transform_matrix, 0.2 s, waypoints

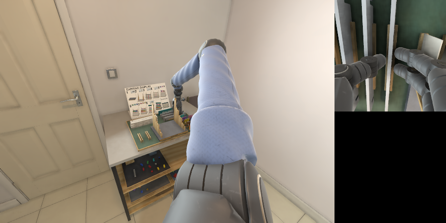R 513 -1054 44, 5 -4 -100, -82 57 -7, 13, tips 0 -19 177, 15 16 178, -15 17 178. Base. Head -62 28. Camera 96 -91 653, 41 -77 -48, -88 -47 0
matrix: -0.570 -0.820 0.054 0.513 -0.822 0.569 -0.037 -1.054 -0.001 -0.065 -0.998 0.044; gripper: 0.013; thumb: 0.000 -0.019 0.177; index: 0.015 0.016 0.178; middle: -0.015 0.017 0.178
base: 0.000 0.000 0.000
head: -1.083 0.495

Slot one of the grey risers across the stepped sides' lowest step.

matrix: -0.566 -0.823 0.057 0.513 -0.825 0.564 -0.041 -1.055 0.002 -0.070 -0.998 0.044; gripper: 0.000; thumb: 0.000 -0.012 0.177; index: 0.015 0.011 0.178; middle: -0.015 0.010 0.178
base: 0.000 0.000 -0.001
head: -1.082 0.495
